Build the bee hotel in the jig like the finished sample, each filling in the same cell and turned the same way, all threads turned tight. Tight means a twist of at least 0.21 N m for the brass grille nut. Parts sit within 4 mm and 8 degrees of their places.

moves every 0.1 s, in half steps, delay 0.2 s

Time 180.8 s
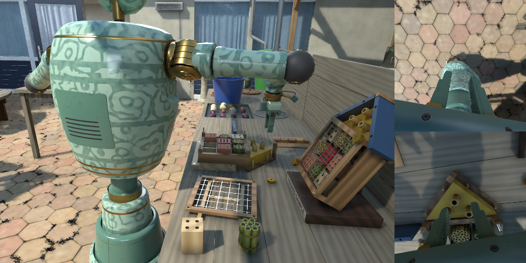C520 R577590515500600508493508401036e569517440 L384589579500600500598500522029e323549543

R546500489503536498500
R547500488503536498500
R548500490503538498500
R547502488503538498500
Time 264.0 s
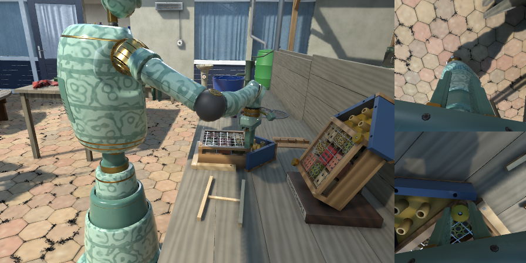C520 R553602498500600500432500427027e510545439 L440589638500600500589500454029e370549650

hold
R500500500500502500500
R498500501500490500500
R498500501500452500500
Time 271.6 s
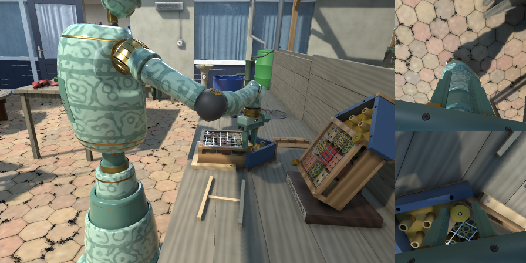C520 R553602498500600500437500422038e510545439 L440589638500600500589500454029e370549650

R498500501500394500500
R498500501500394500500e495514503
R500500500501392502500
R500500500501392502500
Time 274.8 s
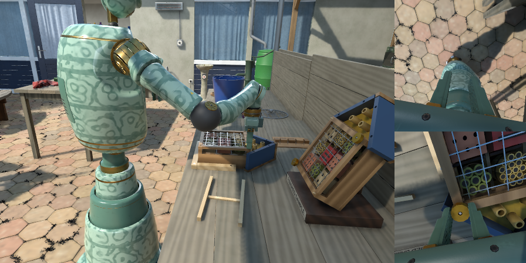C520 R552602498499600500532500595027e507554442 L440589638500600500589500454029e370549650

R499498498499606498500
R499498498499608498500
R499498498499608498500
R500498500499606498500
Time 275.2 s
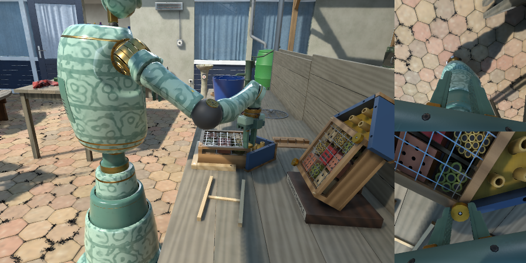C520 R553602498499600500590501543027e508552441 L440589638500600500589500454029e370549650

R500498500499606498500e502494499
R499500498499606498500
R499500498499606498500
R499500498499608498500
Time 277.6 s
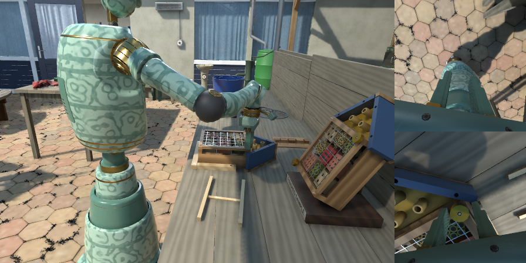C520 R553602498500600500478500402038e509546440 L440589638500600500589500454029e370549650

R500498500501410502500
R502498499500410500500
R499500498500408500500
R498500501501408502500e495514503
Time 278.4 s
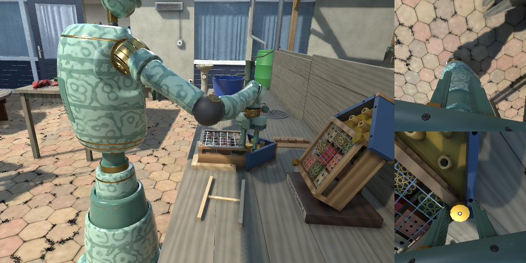C520 R553602498500600500585500448038e508549440 L440589638500600500589500454029e370549650

R499500498500500500462
hold
hold
R500498500
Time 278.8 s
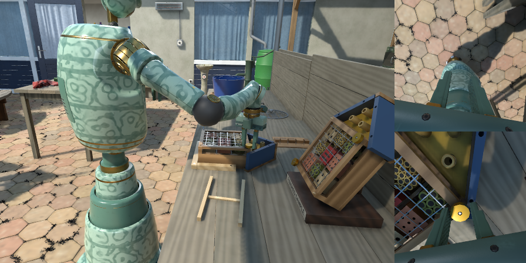C520 R553602498500600500585500448029e508549440 L440589638500600500589500454029e370549650

hold
R500498500500508500500
R500498500500518500500
R500498500499528498500
R500498500499536498500
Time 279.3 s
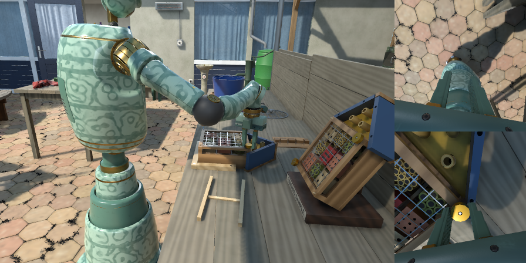C520 R553602498500600500582500443029e508549440 L440589638500600500589500454029e370549650

R500498500499540498500
R500498500499540498500
R500498500499540498500
R500498500499540498500
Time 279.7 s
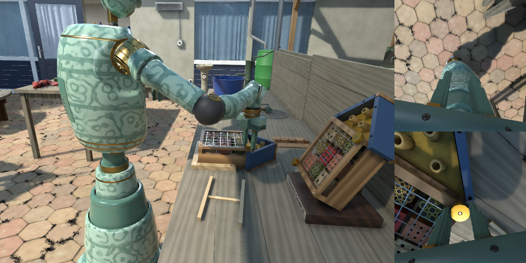C520 R553602498499600500563500422029e509548440 L440589638500600500589500454029e370549650

R499498498499540498500
R499498498499540498500
R500498500499540498500
R500498500499540498500
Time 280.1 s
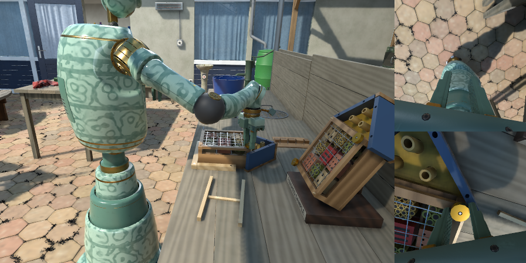C520 R552602498499600500537500407029e509547440 L440589638500600500589500454029e370549650

R499498498500534500500
R499498498500524500500
R500498500500516500500
R500498500500512500500
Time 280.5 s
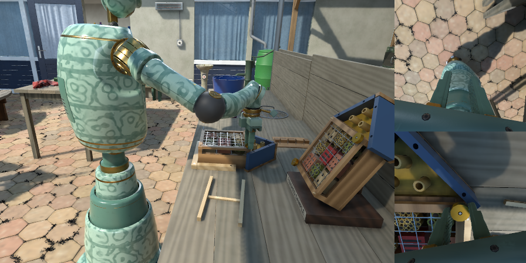C520 R553602498500600500512500401027e509547440 L440589638500600500589500454029e370549650

R499498498500512500500
R499498498500514500500
R499498498500522500500
R500498500500532500500
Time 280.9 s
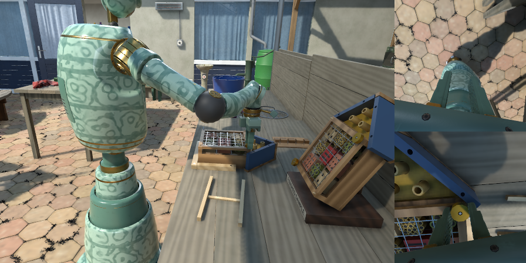C520 R553602498499600500504500400027e509546440 L440589638500600500589500454029e370549650

R499498498500492500500
hold
hold
hold
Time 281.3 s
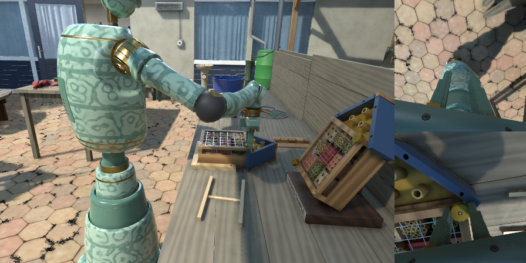C520 R553602498499600500502500400027e510546439 L440589638500600500589500454029e370549650

hold
R499500498500514500500
R499500498500528500500
R499500498500522500500
R499498498500510500500
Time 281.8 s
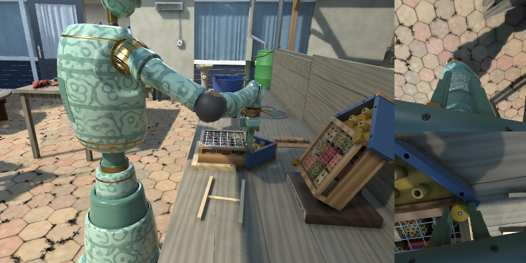C520 R553602498499600500494500400027e510546439 L440589638500600500589500454029e370549650

hold
hold
R499498498500502500513
hold
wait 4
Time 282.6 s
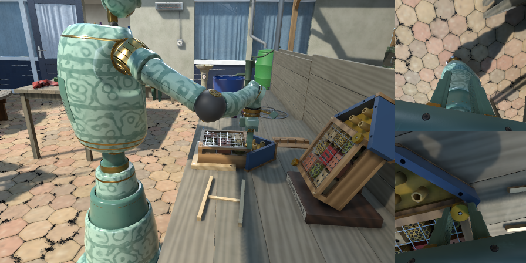C520 R552602498499600501490500400027e510546439 L440589638500600500589500454029e370549650

R500496500
R500478500
R498460504
R492456517500490500500
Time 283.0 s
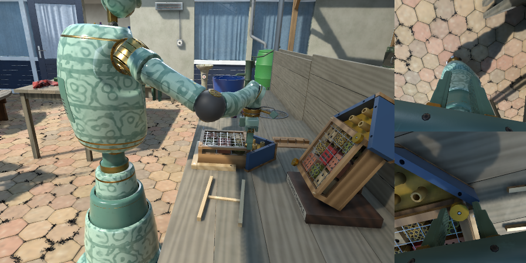C520 R553602498499600500490500401040e510545439 L440589638500600500589500454029e370549650

R487464530500476500500
R483482543500468500500
R481496548498464501512
R481502551498462501500
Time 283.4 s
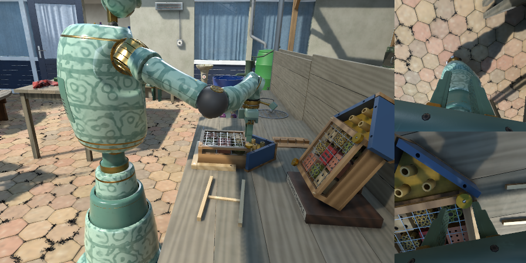C520 R551593503500600500501500400040e512543442 L440589638500600500589500454029e370549650

R481502551500462500500
R481502551502462499500
R480500549500462500500
R480500549500462500500e506518542
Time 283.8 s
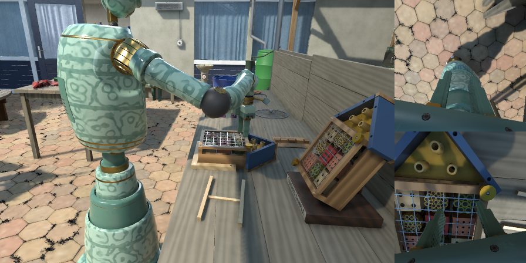C520 R547594514500600500529500404052e515546450 L440589638500600500589500454029e370549650

R481502551500464500500e504520543
R481502551500464500500
R480502549500462500500
R480502549500462500500
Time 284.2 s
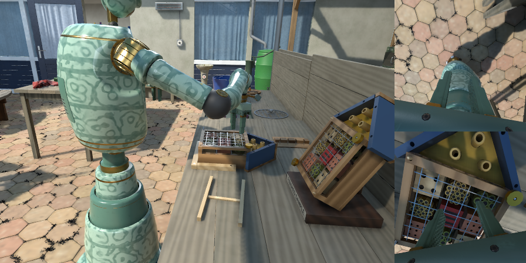C520 R542594524500600499554500416052e516550459 L440589638500600500589500454029e370549650

R480502549500462500500
R481500551500462500500
R481500551500464500500
R480500549502464499500
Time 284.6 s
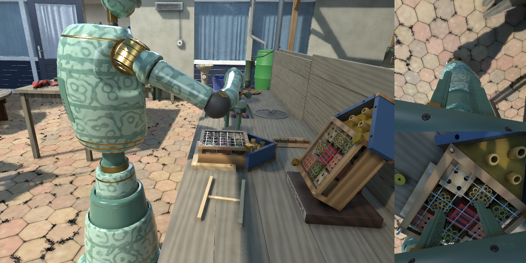C520 R538595535500600499576499435052e517552468 L440589638500600500589500454029e370549650

R480502549503462501500e494516545
R480502549501462502500e491516549
R480502549500462500500
R481500551500464500500
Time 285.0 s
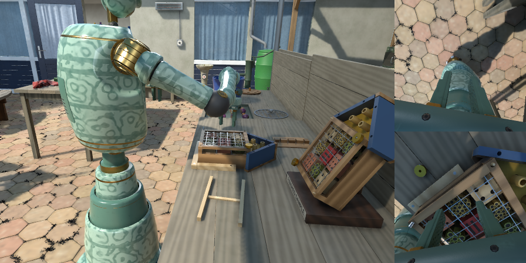C520 R534595546500600500591500459052e516554478 L440589638500600500589500454029e370549650

R481500551500464500500
R480500549502462499500
R480502549502462499500
R481502548500464500500
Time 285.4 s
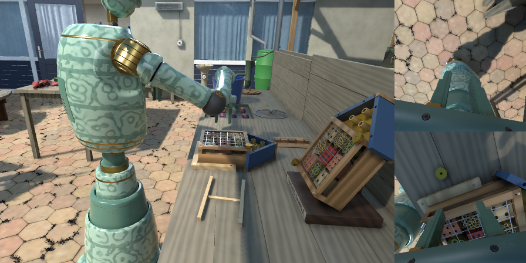C520 R529595557500600500599500485052e514555489 L440589638500600500589500454029e370549650

R482500545500468500500
R485500536502474499500
R489500524502482499500e488508522
hold
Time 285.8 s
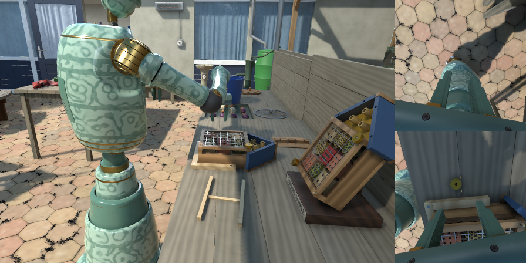C520 R526596567500600500599500511052e511555498 L440589638500600500589500454029e370549650

R498498501500498500500
hold
hold
R500516500500494500500
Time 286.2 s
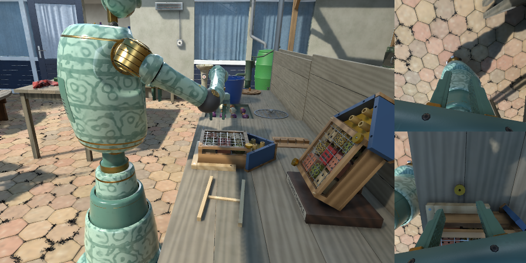C520 R525596569500600500599500517052e511556499 L440589638500600500589500454029e370549650

R498532501500488500500
R496550501500486500500
R497564499500486500500
R499572498
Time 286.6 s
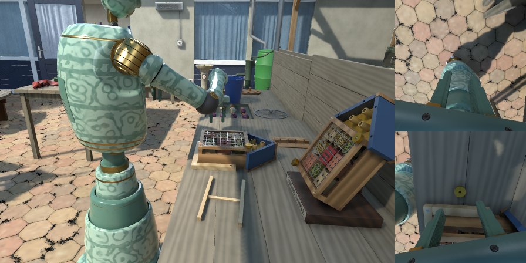C520 R524602570500600500597500524052e508559500 L440589638500600500589500454029e370549650

R500572500
R500566500
R499558498
R499546498
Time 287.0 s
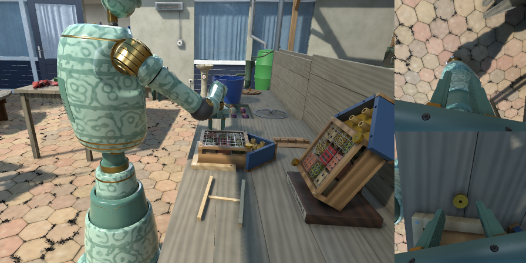C520 R524619570500600500596500527052e503565500 L440589638500600500589500454029e370549650

R499532498
R500516500
hold
hold
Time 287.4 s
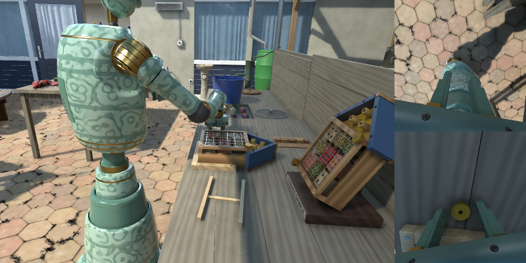C520 R524625570500600500596500527052e501567501 L440589638500600500589500454029e370549650

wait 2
R499500498500500500460
R499500498500500500460
R497498499500500500460
R497498499500500500490
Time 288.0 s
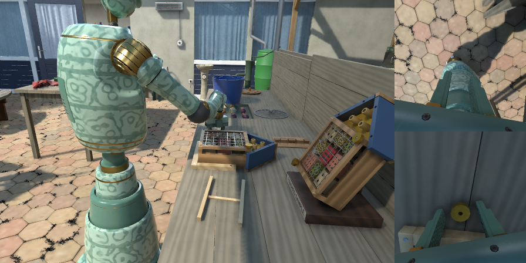C520 R524625570500600500596500527034e501567500 L440589638500600500589500454029e370549650

R500496500500500500490
R500482500500500500490
R500464500
R500442500
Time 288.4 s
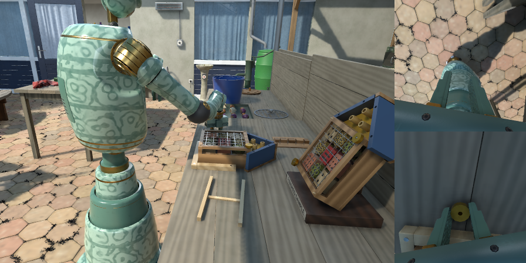C520 R524624569500600500596500527029e502567500 L440589638500600500589500454029e370549650

R500422500
R499406498
R494402492
R473418470500504500500
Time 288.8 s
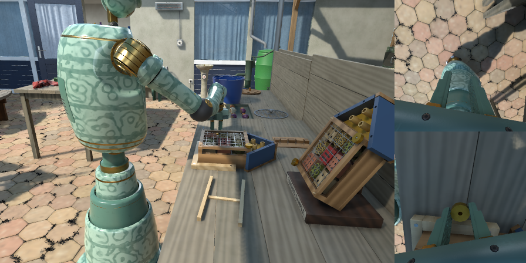C520 R524611569500600500596500527029e506563499 L440589638500600500589500454029e370549650

R452444445500510500500
R439474433498512501500e518496433
R439496433498510504500
R450504447498508504500
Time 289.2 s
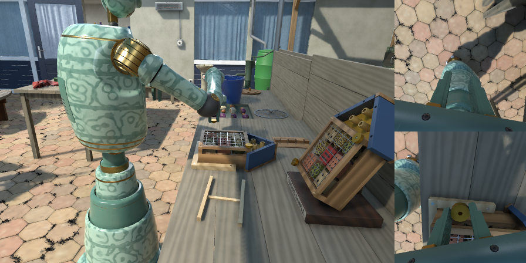C520 R517596562502600501597498523029e512559489 L440589638500600500589500454029e370549650

R465504461498506501500
R481502479
hold
hold
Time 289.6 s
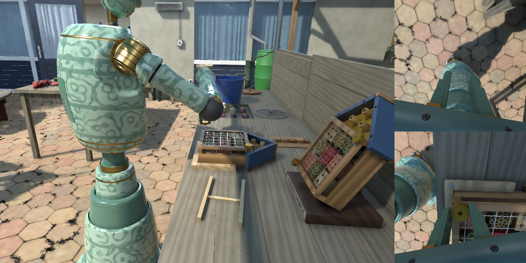C520 R508596551501600500598499518029e513559481 L440589638500600500589500454029e370549650

hold
hold
R499502498
R497506499
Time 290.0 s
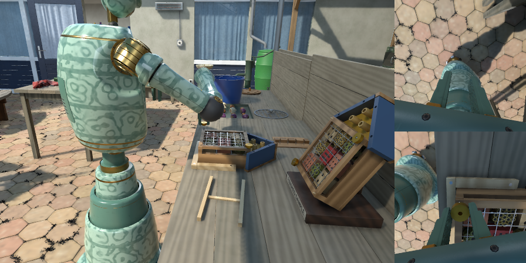C520 R508596551500600500598500518029e513559481 L440589638500600500589500454029e370549650

R500510500
R500510500
R500510500
R499512498
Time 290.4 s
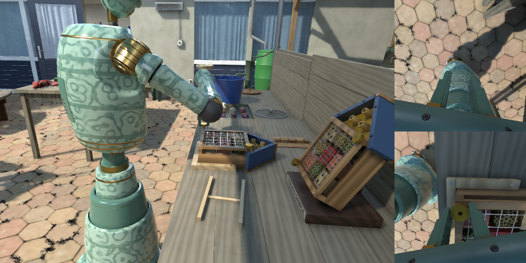C520 R508598551500600500598500518029e512560480 L440589638500600500589500454029e370549650

R499512498
R500510500
R500510500e492512503
Re492510503
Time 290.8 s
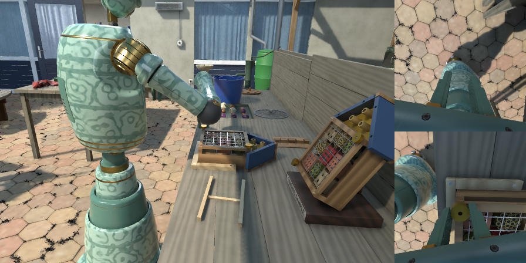C520 R508601551500600500598500518029e510562480 L440589638500600500589500454029e370549650

R500498500
hold
hold
hold
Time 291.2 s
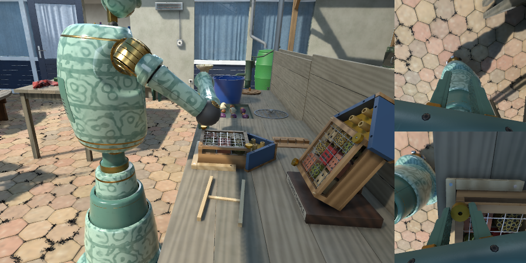C520 R508601551500600500598500518029e510563480 L440589638500600500589500454029e370549650

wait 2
R500498500499542498500
R500498500499586498500
R500498500502602499500
R500498500502604499500e512484497
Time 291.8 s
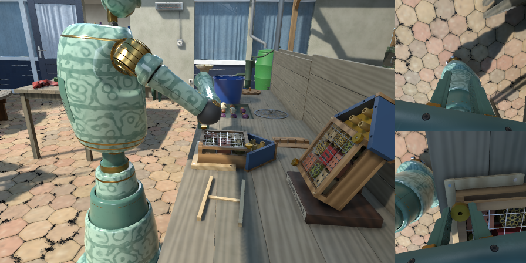C520 R508601551500600499599500487029e512560480 L440589638500600500589500454029e370549650

R500498500499604498500
R500498500499604498500
R500498500501602497500e507486500
R500498500501602497500
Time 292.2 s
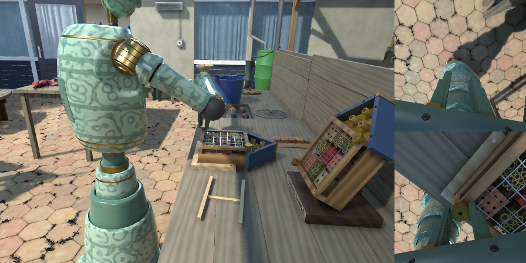C520 R508601551500600500562500422029e514556480 L440589638500600500589500454029e370549650

R500498500499604498500
R500500500500598500510e507486500
R500500500500560500509
R500500500500514500500
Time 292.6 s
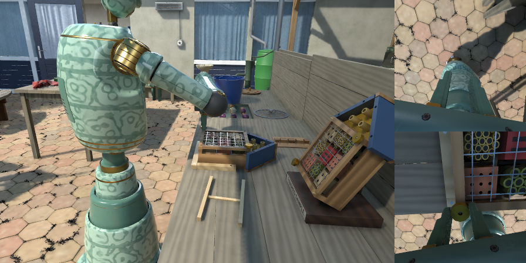C520 R508601551499600500487500401039e516553479 L440589638500600500589500454029e370549650

R500498500500460500500
R497498499500418500500
R497500499500398500500e491518504
R500500500500394500500
